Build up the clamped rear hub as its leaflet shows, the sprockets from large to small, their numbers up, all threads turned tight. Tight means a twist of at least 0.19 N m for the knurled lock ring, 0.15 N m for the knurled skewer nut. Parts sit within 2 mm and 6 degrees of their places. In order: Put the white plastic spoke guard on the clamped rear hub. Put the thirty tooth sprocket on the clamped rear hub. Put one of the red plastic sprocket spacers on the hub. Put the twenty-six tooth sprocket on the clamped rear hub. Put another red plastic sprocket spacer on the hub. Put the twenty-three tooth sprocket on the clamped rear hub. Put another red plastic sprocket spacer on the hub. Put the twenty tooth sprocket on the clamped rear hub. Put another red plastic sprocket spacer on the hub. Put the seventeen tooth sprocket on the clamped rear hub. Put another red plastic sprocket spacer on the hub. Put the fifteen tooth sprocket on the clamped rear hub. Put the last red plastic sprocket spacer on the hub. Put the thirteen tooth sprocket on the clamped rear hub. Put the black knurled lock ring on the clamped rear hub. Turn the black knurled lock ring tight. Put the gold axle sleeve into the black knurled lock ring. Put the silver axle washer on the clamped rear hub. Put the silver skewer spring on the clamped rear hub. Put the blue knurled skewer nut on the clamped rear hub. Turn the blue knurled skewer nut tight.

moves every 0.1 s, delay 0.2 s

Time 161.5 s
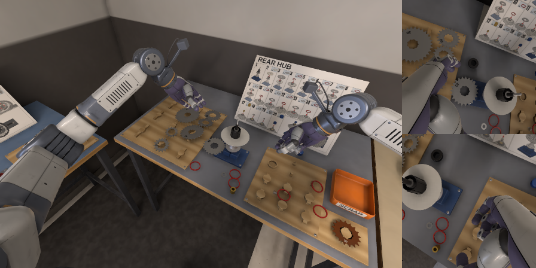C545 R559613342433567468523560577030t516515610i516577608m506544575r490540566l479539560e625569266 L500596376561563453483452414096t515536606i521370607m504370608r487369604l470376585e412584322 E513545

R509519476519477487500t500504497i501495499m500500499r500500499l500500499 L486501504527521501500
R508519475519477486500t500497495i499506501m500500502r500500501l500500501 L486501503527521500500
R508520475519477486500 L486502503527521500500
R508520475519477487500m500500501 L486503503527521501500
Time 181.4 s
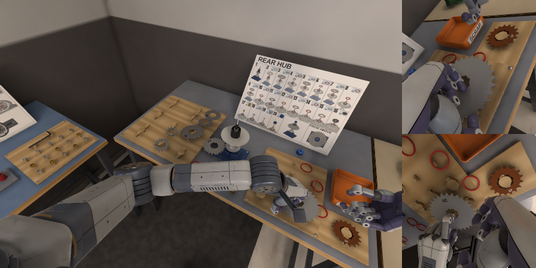C545 R589614304407521530519598493029t517517607i516577607m506544574r490540566l479539559e638556211 L565641309506599489406502466024t517480606i516426608m506456569r490459562l478461556e457608313 E513545

L500510500
L500506500
hold
hold
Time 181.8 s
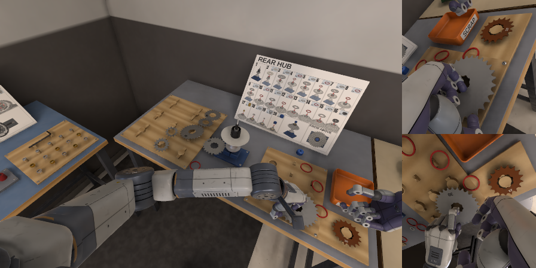C545 R589614304407521530519598493029t517517607i516577607m506544574r490540566l479539559e638556211 L566646309506599489406502466024t517480606i516426608m506456569r490459562l478461556e457610312 E513545

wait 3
Lt500498500i501503499
L500498500t499500500i500501500
Lt499502501i500498500
Lt499505502i499495500
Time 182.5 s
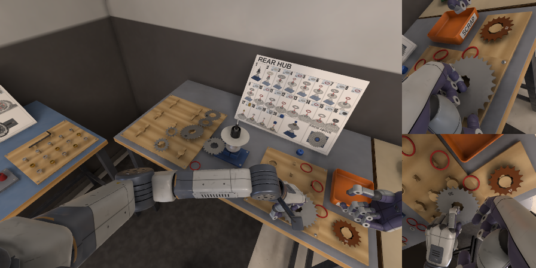C545 R589614304407521530519598493029t517517607i516577607m506544574r490540566l479539559e638556211 L565647309506599489406502466024t517480606i516426608m506456569r490459562l478461556e457610311 E513545

Lt500505503i499495501
Lt500502501
Lt500501500m500500502r500500501l500500501
R496500504500496500500 L500494500m500500503r500500502l500500502
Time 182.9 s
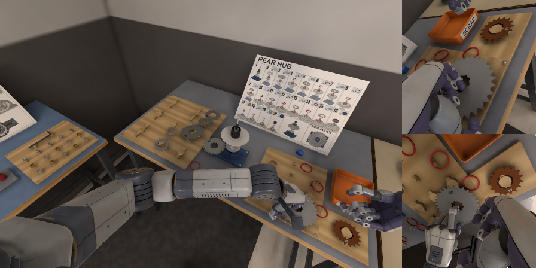C545 R589614304407521530519598493029t517517607i516577607m506544574r490540566l479539559e638556211 L566646309507599489406503466031t516484608i516421608m506456569r490459562l478461556e457610311 E513545

R488500512500490500500 L500483501m500500504
R485500515500488500500 L500476502498498500500r500500502l501500502e502489509
R491500510 L499476503495495501500
L499482504489489502500m500500501r500501501
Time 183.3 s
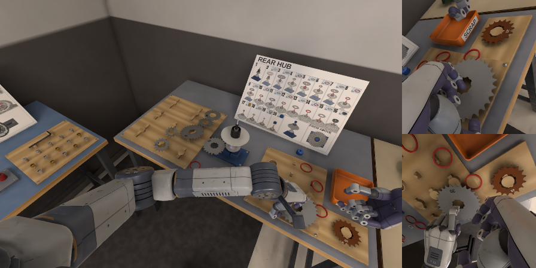C545 R587614306405521524520598495029t517517607i516577607m506544574r490540566l479539559e638558215 L566643309507599489406503466032t516485608i515420609m506456572r490459564l478461558e457609313 E513545

L500487504483482502500r500501501l500500501
L500491504479477503500
L499492505478476503500
L499491506478476503500
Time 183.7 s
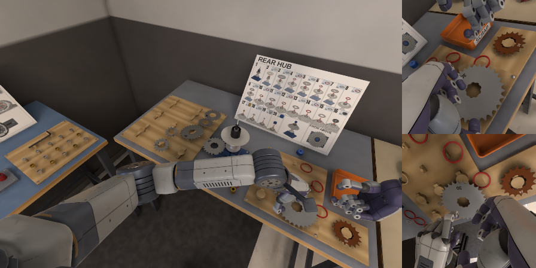C545 R585614308404521519520598496029t517517607i516577607m506544574r490540566l479539559e638559220 L565635310507597477412495453032t516485608i515420609m506456574r490460565l479461559e459607314 E513545

L498491506478476504500
L498490506477476504500
L498490505477476503500
L497490506478476503500
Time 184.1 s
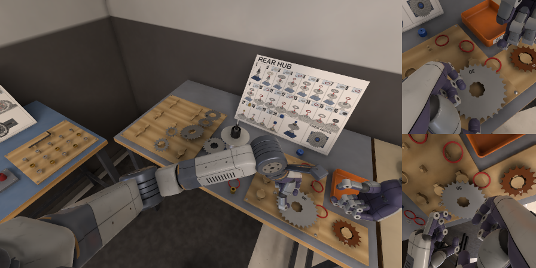C545 R585614308404521519520598496029t517517607i516577607m506544574r490540566l479539559e638559219 L565632311514588454430476433032t516485608i515420609m506456574r490460566l479461560e462609311 E513545

L497491505478476503500
L498491504477476504500
L498491504477476504500
L497491504478476503500e498501499
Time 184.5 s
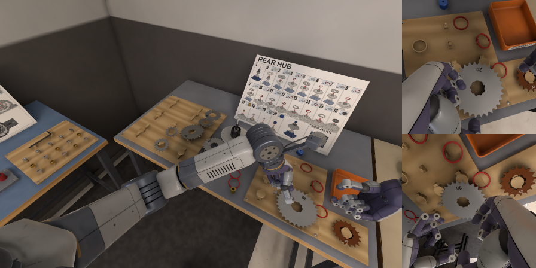C545 R585614308404521519520598496029t517517607i516577607m506544574r490540566l479539559e638559219 L565627312529571436456451425032t516485608i515420609m506456574r490460566l479461560e463612308 E513545

L497491503478476503500e492498505
L497490503478476503500e489495509
L497490503477476503500e491498505
L497490502477476503500e490498504
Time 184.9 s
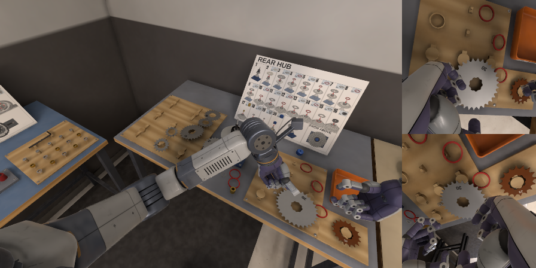C545 R585614308404521519520598496029t517517607i516577607m506544574r490540566l479539559e638559220 L564623314549551430484426435032t516485608i515420609m506456574r490460566l479461560e463613307 E513545

L497491502477476504500e492501500
L497490501478476504500e495504497
L497490501478476503500e493503499
L498492501482481502500e492502501
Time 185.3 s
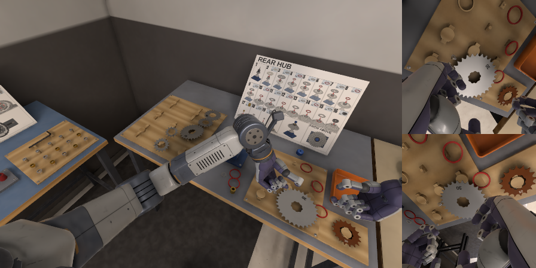C545 R585614308404521519520598496029t517517607i516577607m506544574r490540566l479539559e638559219 L564618315570533437506409460032t516485608i515420609m506456574r490460566l479461560e459612309 E513545

Re500498502 L499496501490490501500
hold
R500500500
hold
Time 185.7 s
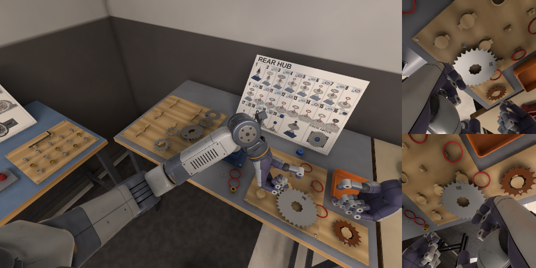C545 R585614308404521519520598496029t517517607i516577607m506544574r490540566l479539559e638559219 L564614316586521453518402490032t516485608i515420609m506456574r490460566l479461560e457613308 E513545

Lt500501500
Lt500504505i500493503m500499505r500500501
Lt501517511i500477505m499490522r499501512l501501504
Lt501532509i503461501m498455540r497477541l499494529
Lt500542496i505461495m498423529r496434546l494461545
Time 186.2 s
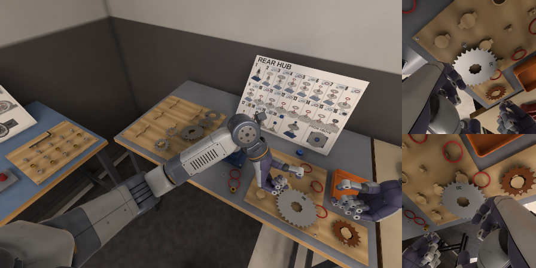C545 R585614308404521519520598496029t517517607i516577607m506544574r490540566l479539559e638559220 L564614316586520452518402490034t516487609i515419610m506456575r490460566l479461560e457613308 E513545

Lt497533489i505476494m499425509r497413523l490421523
Lt498518489i503488495r500438501l490424497
Lt500506494l495453479
Lt501503497r501489494l500485487
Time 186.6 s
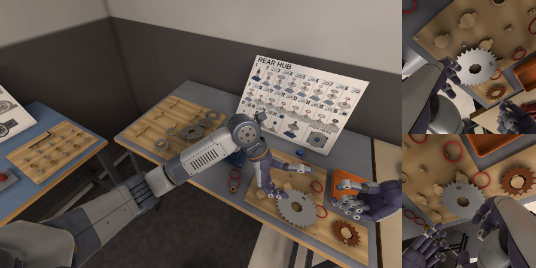C545 R585614308404521519520598496029t517517607i516577607m506544574r490540566l479539559e638559220 L564614316586520452518402490096t516525616i519378611m504399617r487420615l475441601e457613308 E513545

Lm500499499l501495493
Rt500497505i499507504m500501505r500500501
Rt501483512i500524507m499510522r499501515l500499505
Rt501467511i503541503m498544540r497524541l499506529
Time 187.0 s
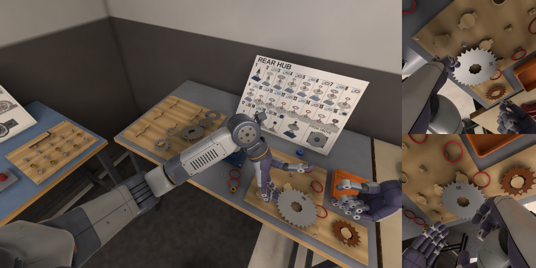C545 R585614308404521519520598496029t517517607i516577607m506544574r490540566l479539559e638559220 L564614316586520452518402490096t515536607i521370607m504370608r487371606l469376585e457613308 E513545

Rt499456498i505540496m498577529r496566545l494539545
Rt496463488m499575509r498581524l491580523
Rt497479487i503513494r500562500l491576497
Rt499493493r501531489l496547478
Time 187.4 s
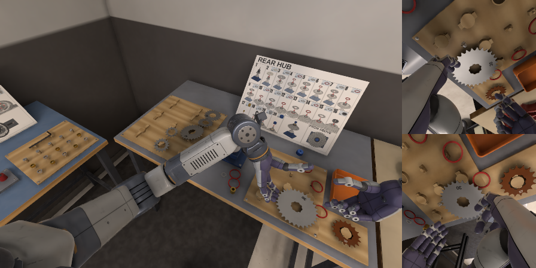C545 R585614308404521519520598496096t517485619i518616612m504584615r487563608l478546591e638559220 L564614316586520452518402490096t515537607i521370607m504370608r487370605l470377586e457613308 E513545

Rr501513493
R500502500t501500499i500501500l500505494 L500502501
R501512500500501500500r500503498 L501512502500501500500
R502522500500502499500 L503522503500502500500
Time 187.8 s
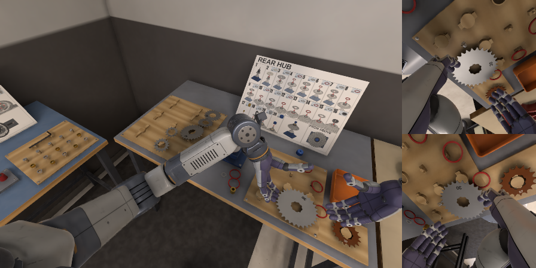C545 R585614308404521519520598496096t515464607i521629607m504630608r487626607l469622587e638559220 L564614316586520452518402490096t515537607i521370607m504370608r487370605l470377586e457613308 E513545

R501524501 L503524502
R500520501 L503520501
R499513500 L501513500
R499508500 L501508500
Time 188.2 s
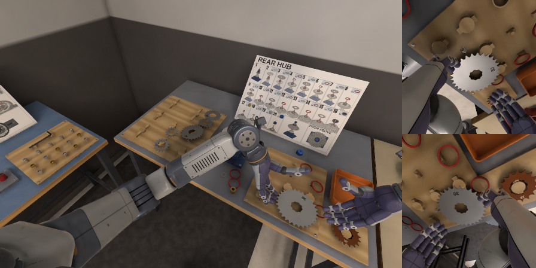C545 R585621308404521520521598495096t516464606i521629607m504630608r487631604l469625584e638560220 L565621317585520451518402490096t515537607i521370607m504370608r487370605l470377586e457615307 E513545

R497503501 L502504499
R496501501 L504502499
R495500502 L505500498
R495500502 L505500498
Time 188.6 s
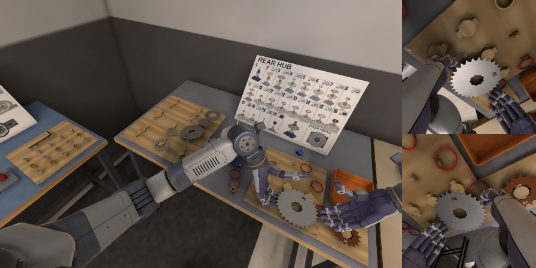C545 R585625308404521520521598495096t516464606i521629607m504630608r487631604l469625584e638562222 L565625317585520451517402490096t515537607i521370607m504370608r487370605l470377586e457616306 E513545

R495500502 L505500497i501500500
R494500502 L505500498
R495498502i501499501m501498501 L505498498i501502501
R496497501501500502500 L504497498m501502502
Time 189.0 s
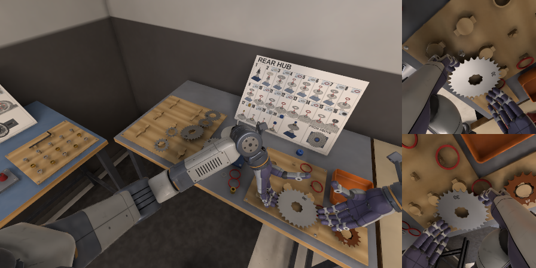C545 R584625309405522521522597495096t516464606i520630606m503632607r487631604l469625584e638562223 L567625316585521451518402489096t515537607i520369606m504369607r487370605l470377586e458615306 E513545

R497493501m501497502 L503493498
R497489501i501497503m501495503 L503489498i501502502
R497484501 L503484499m501504503
R497482500i501496503m501494504 L503481498m501505503
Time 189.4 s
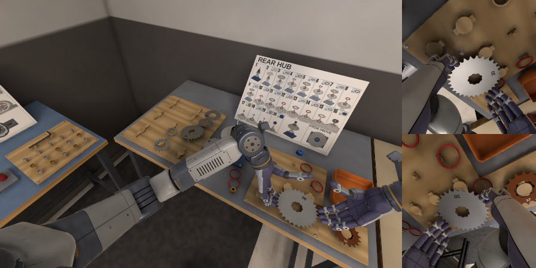C545 R583624309405523521522597495096t516464606i521632605m504634606r487631604l469625584e638561222 L567624316584522451520403489096t515537607i521369606m504367607r487370605l470377586e459615306 E513545

R497480501m501493504 L503480498i501504503m501506504
R497481501i501495503m501493504 L503480498
R497487501i501495503m501493504 L503486499m500507504
Rm501492504 Li501505503
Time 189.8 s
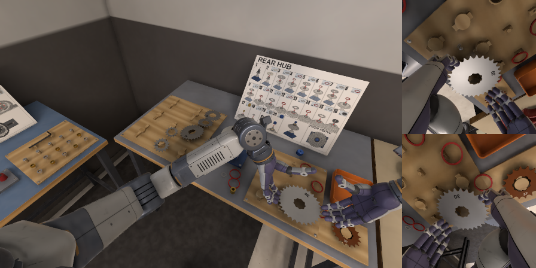C545 R583618309405523521523597495096t516464606i521631606m504633607r487631604l469625584e638560221 L567618316584523451520403489096t515537607i521369606m504367606r487370605l469377586e460613308 E513545

Ri501496503 L503498498499500498500m500508504
Ri501496503 L503498498
Rm501493504 Lm501508504
Ri501496503 Li501504503
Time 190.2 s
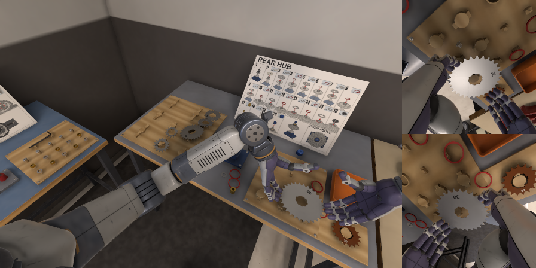C545 R583615309405523521523597495096t516464606i521630606m504631608r487631604l469625584e638559220 L567615316584523451520403489096t515537607i521370606m504368607r487370605l469377585e461612309 E513545

R491493507m501493504 L499492503
R482483517501500503500 L491482514m500508505
R475475526m501493504e499499526 L483474523e487485518
R472473530 L480472526500501498500e482478523
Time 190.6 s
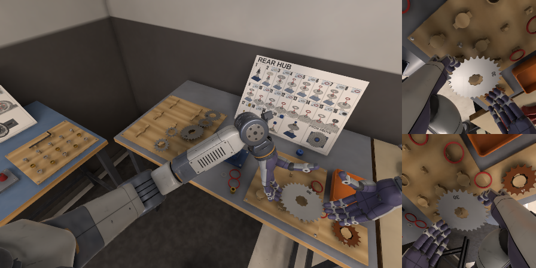C545 R583614310405523521523597495096t516464606i521630607m504631608r487631604l469625584e638559221 L567614317584523451521403489096t515537607i521370607m504369607r487370605l469376585e461611309 E513545

R472472530i501496503m501492504 L480471527e483478521
R473472528 L481471526e483476519
R473472528 L482471525e482476518
R473472529502500504500 L481471525e483476516
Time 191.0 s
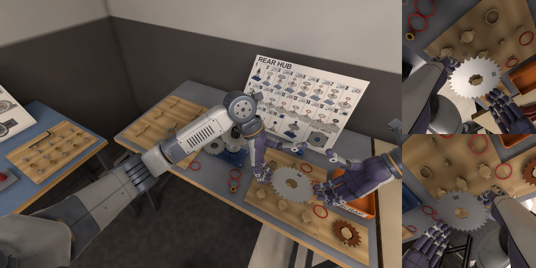C545 R575604320405523521523597494096t516464606i521630607m504631608r487631604l469625584e638558231 L559604327584525451521403488096t515537607i521371607m504369608r487370605l469376585e455603317 E513545

R472472529 L481472526e483474516
R473472529i501497503m500492504 L481471526m501508504e485474514
R473472528 L482471526
R473471529 L481471526
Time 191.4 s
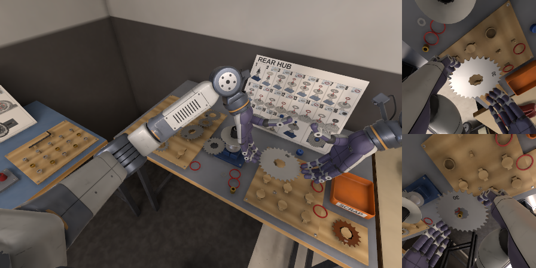C545 R566594331405523521522597495096t516464606i521629607m504631608r487631604l469625584e636557244 L550594338584525451522403488096t515537607i521371607m504369608r487370605l469376585e448592325 E513545

R472473529 L481473525500501497500
R472474530502500504500i501496502 L481473526i502502502
R471476531 L480476528
R470480532 L479479529
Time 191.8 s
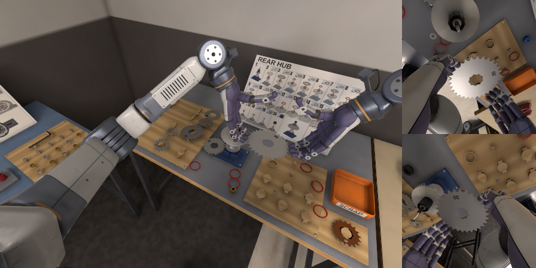C545 R557583342405523521522597495096t516464606i521630608m504631608r487631604l469625584e631554257 L541583350584525451522403488096t515537607i521371607m504370608r487370605l469376585e444583329 E513545

R468484533 L478485530499500498500i501502501
R467490535i502497502 L476490531
R470499532 L479499528
R476509525 L484509522500500497500
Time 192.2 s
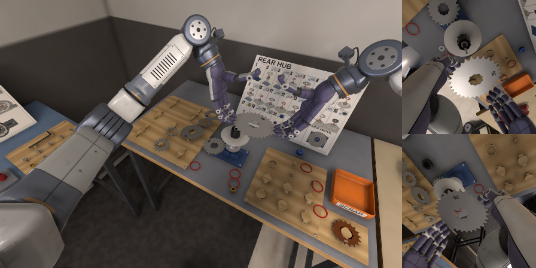C545 R548576355405522521521598496096t516464606i521630607m504631608r487631604l469625584e623551271 L531575362583526451522403487096t515537607i521371608m504369608r487370605l469376584e442575332 E513545

R483517516e488509513 L492517513
R490522508m501492503e495509505 L499523504l500499499
R495524502 L504525499
R496525500 L505526498
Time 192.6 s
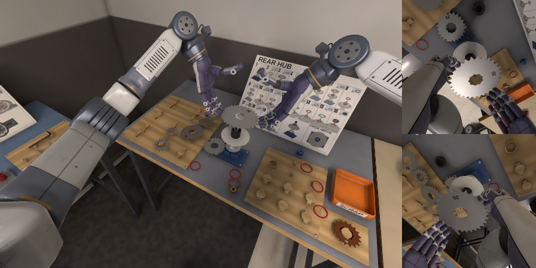C545 R540578364405522521521598496096t516464606i521629607m504630608r487631604l469625584e616552280 L524577371583526451523403487096t515537607i521371607m504370608r487370605l469376584e441573332 E513545

R495520500 L504521498i501501501
R495511501
L504502498
Rm500492504
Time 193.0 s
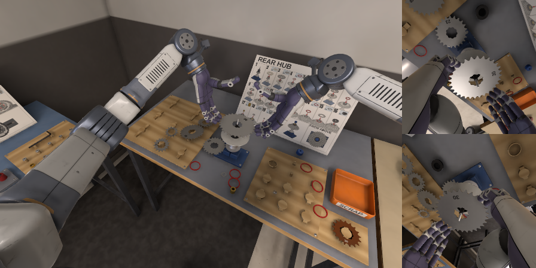C545 R539589365405521522521598496096t516464606i521630607m504630608r487631604l469625584e615556281 L523588372583526451523403487096t515537607i521371607m504370608r487370605l469375583e439578331 E513545

hold
Ri501498502
R496499500502500504500
R499503498504500507500 L508500496502501501500i501501500
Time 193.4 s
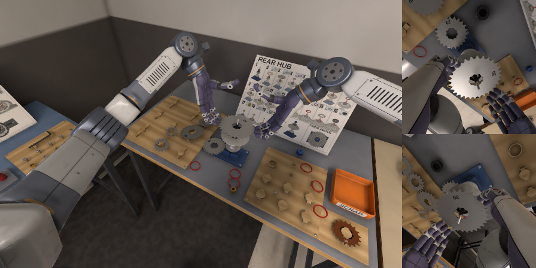C545 R540590365405521522521598496096t516464606i521629607m504630608r487631604l469625584e615557281 L523589372583526451523403487096t515537607i521371607m504370608r487370605l469375583e439578331 E513545

R502508495507500511500 L512500493505501505500
R505511494508501513500 L515500491507502507500
R505510494508501512500 L515501491506502507500
R501507497506500509500 L511503493504501504500
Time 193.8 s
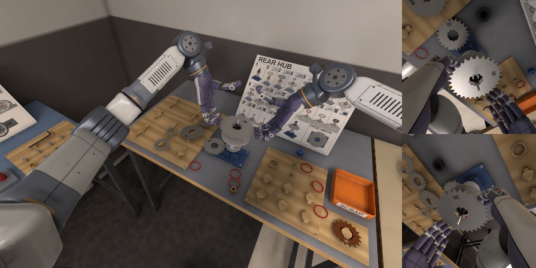C545 R541591364404515523516599500096t516464606i521630607m504631608r487631604l469625584e618560278 L524590372582532452527405484096t515537607i521371607m504369608r487370605l469375583e441577331 E513545

R497503499 L506503496
R494500501 L502503498
R492499501m500491505 L501502499
R492499501 L501501499i500500501
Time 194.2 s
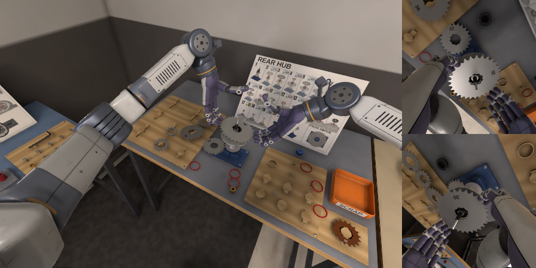C545 R543595363403505525507600507096t516464606i521630607m504631608r487631604l469625584e620566273 L527591370578543454536410477096t515537607i522371607m503369608r487370605l469375583e442575332 E513545

R493498501i501498501 L501500499499501497500
R491496502499500500500 L499502499498501494500i499500501
R488495503498500496500 L497503500496500490500
R487494503498499493500i500498501 L495504501495500488500i499501501
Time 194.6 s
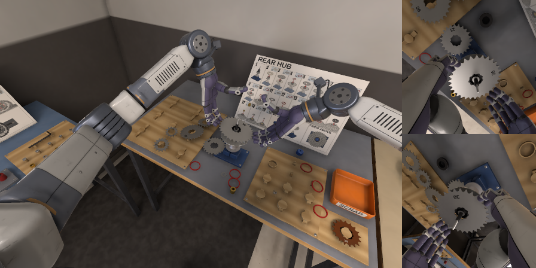C545 R542595363403505525507600507096t516464606i521630607m504631608r487631604l469625584e620566273 L526592370578542453535409477096t515537607i522370607m504369608r487370605l469375583e441576331 E513545

R487494503498499493500 L495504501495500488500
R488495503498499495500 L496505500496500489500m502509505
R489497502498500496500 L498504499497500490500
R492499501 L500504498i498501500
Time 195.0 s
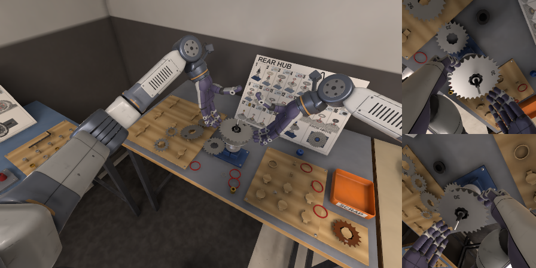C545 R540595364404517524518598502096t516464606i521629607m503631608r487631604l469625584e618561277 L524593371582531452525405481096t515537607i522370607m504369608r487370605l469375583e438580330 E513545

R494501501m502491504 L503503498498501496500
R495504500 L504505497
R495507500 L505507497m502509504
R495508500 L504508497
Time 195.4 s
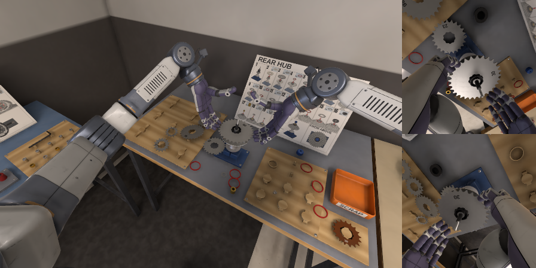C545 R539595365406524524524597499096t516464606i521629607m503631608r487631604l469625584e617559279 L522595372584525451519403483096t515537607i521370607m504369608r487370605l469375583e437583329 E513545

R495508501 L504508498499500497500e498504498
R495508501 L504508497
R495507500i499499501 L504508497m502510504
R495504500m502491505
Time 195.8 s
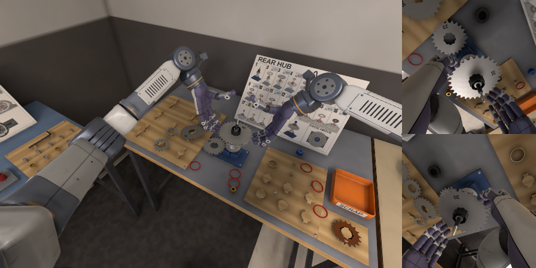C545 R539598365406523524524597500096t516464606i522629607m504630608r487631604l469625584e616560279 L522597372583525451519403483096t515537607i521370607m504369608r487370605l469375583e436584328 E513545

R495501500
Li500501500
hold
Li500500501
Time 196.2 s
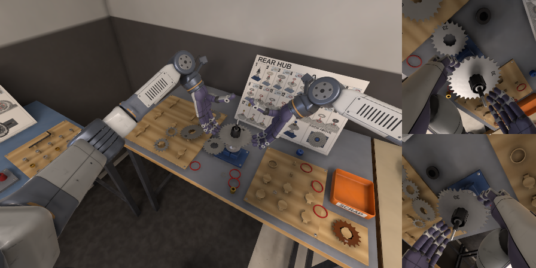C545 R539601365406523524524597499096t516464606i522629607m504630608r487631604l469625584e616562279 L522600372584525451519403483096t515537607i521370607m504369608r487370605l469375583e436585328 E513545

Ri498499501 Lm502509505
R496499500 L503500498
R499499499m503491504e502499498 L500500499
R501499498 L497500500
